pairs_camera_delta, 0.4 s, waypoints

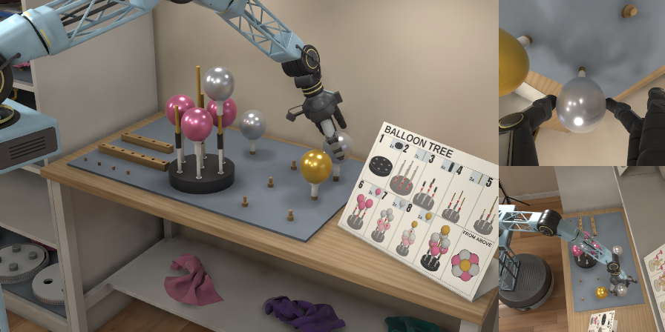R 258 -63 1961, 42 83 37, 4 -43 90, 83, tips 0 -56 176, 30 117 164, 0 50 178, -30 115 165. Camera 910, 0 -90 -43

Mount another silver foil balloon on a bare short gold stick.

position x=-3 y=-57 z=-28 grip=-1 thumb thumb_x=+0 thumb_y=-1 thumb_z=+0 index index_x=+0 index_y=+4 index_z=-3 middle middle_x=+0 middle_y=-2 middle_z=+0 ring ring_x=+0 ring_y=+6 ring_z=-5
